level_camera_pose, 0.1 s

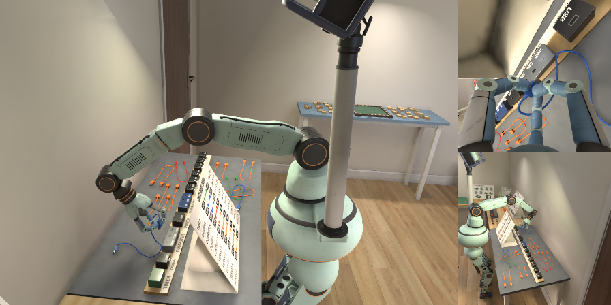R -225 756 1016, 60 79 8, -80 60 1, 7, tips 0 -16 133, 4 2 128, -9 11 134. Base. Camera 843, 2 41 91, 100 -4 0
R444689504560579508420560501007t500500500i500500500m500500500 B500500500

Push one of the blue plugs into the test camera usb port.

R446688504563577504426560530000t500507496i499499500m506491494
